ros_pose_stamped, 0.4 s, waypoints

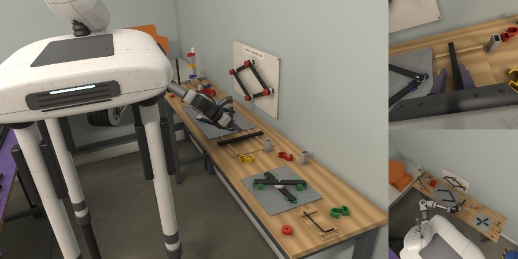R 246 -537 71, 6 -72 -69, -100 -10 1, 32. Base. Camera -902 -111 723, 87 -18 -47, -24 -97 -9
pose: {position: {x: 0.2462, y: -0.5373, z: 0.0710}, orientation: {x: 0.684, y: -0.616, z: 0.287, w: 0.267}}
gripper: {position: 0.0320}
base: {forward: 0.0000, left: 0.0000, turn_left: 0.000}

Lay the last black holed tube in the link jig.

pose: {position: {x: 0.2461, y: -0.5512, z: 0.0269}, orientation: {x: 0.685, y: -0.615, z: 0.287, w: 0.266}}
base: {forward: -0.0001, left: 0.0000, turn_left: 0.000}
